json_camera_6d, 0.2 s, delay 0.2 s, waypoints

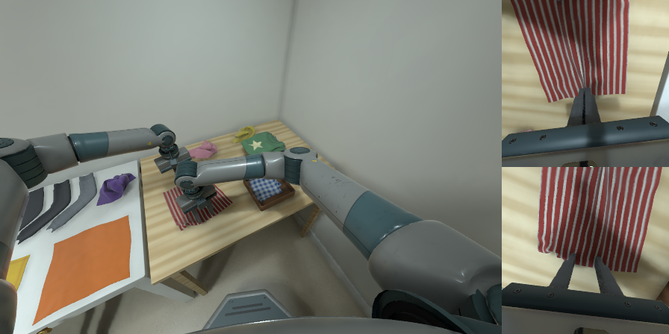R -190 201 695, 0 68 73, 78 -46 43, 45. L -317 66 788, 0 69 73, -77 46 -43, 2. Base. Camera 660, 0 -68 -73
{"right": {"position": [-0.190, 0.201, 0.695], "rotation": [-0.630, -0.570, 0.527, 0.776, -0.459, 0.432], "gripper": 0.045}, "left": {"position": [-0.317, 0.066, 0.788], "rotation": [0.633, 0.562, -0.532, -0.774, 0.462, -0.433], "gripper": 0.002}, "base": [0.000, 0.000, 0.000]}

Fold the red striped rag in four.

{"right": {"position": [-0.190, 0.202, 0.698], "rotation": [-0.630, -0.569, 0.528, 0.777, -0.458, 0.432], "gripper": 0.045}, "left": {"position": [-0.317, 0.066, 0.788], "rotation": [0.633, 0.564, -0.531, -0.774, 0.462, -0.433], "gripper": 0.003}, "base": [0.000, 0.000, 0.000]}
